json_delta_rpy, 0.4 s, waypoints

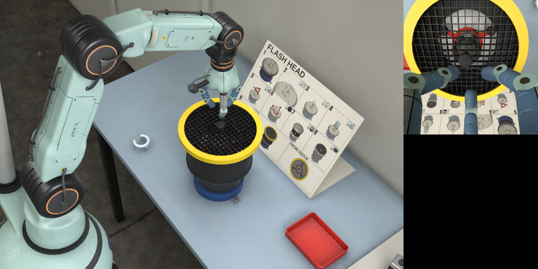R 460 -2 319, 0 0 -100, 49 87 -1, 34, tips 0 -26 147, 21 13 146, -21 13 146. Base. Camera -181 -851 1408, 37 55 -75, 83 -56 0

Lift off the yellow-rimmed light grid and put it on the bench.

{"arm": {"position": {"x": -4.8, "y": -6.5, "z": -23.8}, "grip": 0.26, "thumb": {"thumb_x": 0.0, "thumb_y": -0.8, "thumb_z": 0.3}, "index": {"index_x": 2.0, "index_y": 1.3, "index_z": 0.6}, "middle": {"middle_x": -2.0, "middle_y": 1.3, "middle_z": 0.6}}, "base": {"forward": -0.2, "left": 0.1, "turn_left": 0.0}}
